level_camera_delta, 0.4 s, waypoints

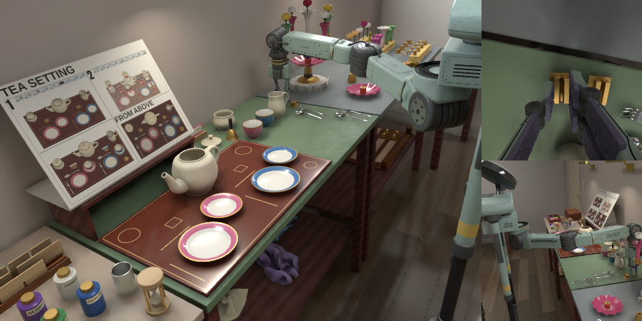R 118 608 1600, 5 99 11, 91 0 -41, 16. Base. Camera 643, -4 49 87, 100 9 0

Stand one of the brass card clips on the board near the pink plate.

R487424474500486500492 B500500500
